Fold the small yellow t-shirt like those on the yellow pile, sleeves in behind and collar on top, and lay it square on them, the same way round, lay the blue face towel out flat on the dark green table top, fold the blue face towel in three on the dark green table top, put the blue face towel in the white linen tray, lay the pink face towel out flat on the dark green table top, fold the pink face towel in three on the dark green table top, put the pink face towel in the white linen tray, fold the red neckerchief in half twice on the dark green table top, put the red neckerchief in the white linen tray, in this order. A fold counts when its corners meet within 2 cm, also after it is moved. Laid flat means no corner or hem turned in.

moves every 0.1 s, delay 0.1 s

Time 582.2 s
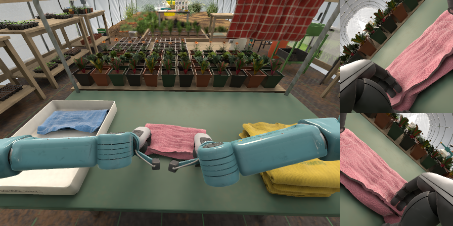C540 R527609319500599514516486598036t515521624i521573626m504572625e595552291 L481609326500599514487514402036t515479624i521428625m505428625e405565285 E500540

Rm500500501
Lm500499501
hold
Li501500500
Ri500499499 Lm499499500
R500501501501500500500
R500503500502500500500m500501500 L500502501
R500503500502500500500
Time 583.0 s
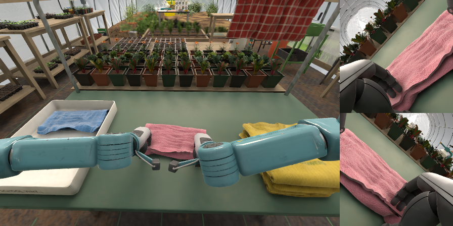C540 R527609319500599515516486598035t515521624i521572625m504572626e595552291 L481609326500599515487514402036t515479624i522428625m504428625e405565285 E500540

R500503500i500500501 Lm500499501
hold
hold
Ri500501500 Li499500500
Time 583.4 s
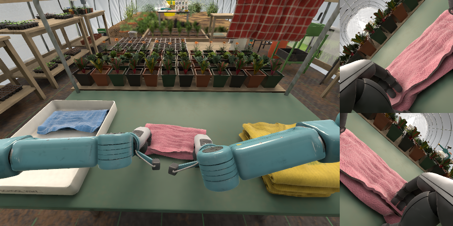C540 R527609319500599517516483597036t515521624i521572626m504572625e595553292 L481609326500599515487515402036t515479624i522428625m504428625e405565285 E500540

Lm500498501
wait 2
R500502501500500500500t500505500i500495500m500495500 L500503501t500495500i500505500m500505500
R500501502501500500500 L500502502501500500500
R500501503503500499500t500505500i500495500m500495500 L500502503502500499500i500505500m500505500
R500502503504500499500t500504500i500494500m500495500 L500503503503500499500t500496500i500505500m500505500
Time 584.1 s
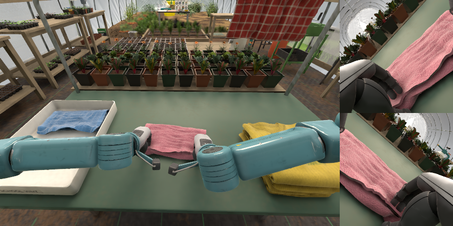C540 R527609319500598518516482597028t515525624i521569625m504569625e594553291 L482609327500599516487516402028t515475624i521431625m504432625e405565285 E500540

R500502503504500499500t500504500i500495500m500495500 L500502502505500499500t500496500i500505500m500505500
R501501503505500499500t500504500i500495500m500495500 L500502502506500499500t500496500i500505500m500505500
R501502502506500499500t500504500i500494500m500495500 L500503503506500499500t500496500i500505500m500505500
R500502502507500499500t500504500i500495500m500495500 L500503503506500500500t500495500i500505500m500505500
